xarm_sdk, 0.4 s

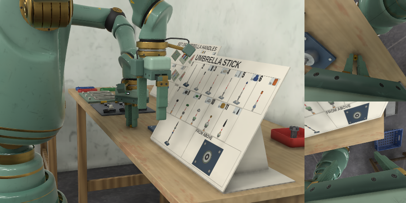R 291 -407 161, 0 0 -100, 0 -100 0, 110. L 388 24 16, 0 -1 -100, -57 82 -1, 14. Base. Camera -28 -1226 353, 36 91 -19, 93 -36 1
right.set_servo_cartesian([290.9, -406.6, 161.4, -180.0, 0.1, -0.1])
right.set_gripper_position(850)
left.set_servo_cartesian([388.4, 24.0, 15.7, -179.7, -0.2, -145.0])
left.set_gripper_position(105)
base.move(0.0, 0.0, 0.0)

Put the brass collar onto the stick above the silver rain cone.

left.set_servo_cartesian([388.5, 23.6, 31.3, -179.6, -0.1, -145.0])
left.set_gripper_position(67)
